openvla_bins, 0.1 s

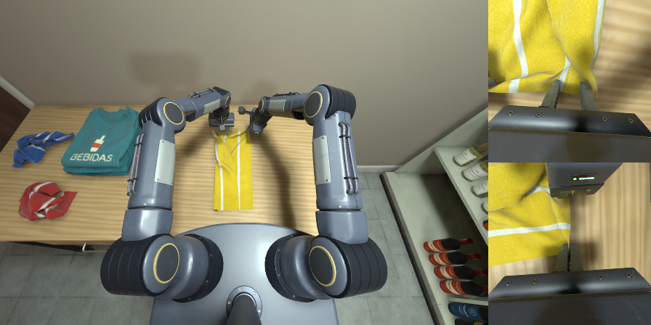R 20 -150 956, -34 28 90, 3 -95 31, 2. L -104 -143 970, -5 49 87, -100 0 -5, 34. Base. Head 0 60. Camera 1591, 0 -49 -87

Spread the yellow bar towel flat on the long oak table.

128 128 128 128 128 128 0 128 128 128 128 128 128 71 128 128 128 128 128
